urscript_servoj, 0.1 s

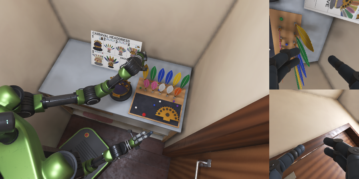R joints 20 -21 142 0 -26 0, 482 -366 1069, 67 -24 70, -66 24 71, 38, tips 0 -28 146, 12 27 147, -12 27 147. L joints -27 66 66 -46 -81 -128, 811 -29 1100, 49 1 -87, 73 55 41, 57, tips 0 37 146, 12 -37 147, -12 -37 147. Torso joints 441. Base. Camera 316 -422 2022, 30 30 -91, 71 -71 0
servoj([0.3526, -0.3608, 2.4701, 0.0063, -0.4513, -0.0042]) # right
rq_move(178) # right
set_thumb([0.000, -0.028, 0.146]) # right
set_index([0.012, 0.027, 0.147]) # right
set_middle([-0.012, 0.027, 0.147]) # right
servoj([-0.4769, 1.1548, 1.1492, -0.8031, -1.4061, -2.2338]) # left
rq_move(140) # left
set_thumb([0.000, 0.037, 0.146]) # left
set_index([0.012, -0.037, 0.147]) # left
set_middle([-0.012, -0.037, 0.147]) # left
set_torso([0.441])
set_base([0.000, 0.000, 0.0000])

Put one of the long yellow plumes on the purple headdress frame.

servoj([0.3563, -0.3627, 2.4716, 0.0140, -0.4502, -0.0097]) # right
servoj([-0.4788, 1.1539, 1.1536, -0.8048, -1.4080, -2.2350]) # left
rq_move(139) # left
set_thumb([0.000, 0.038, 0.146]) # left
set_index([0.012, -0.036, 0.147]) # left
set_middle([-0.012, -0.036, 0.147]) # left
set_base([0.010, 0.011, -0.0212])
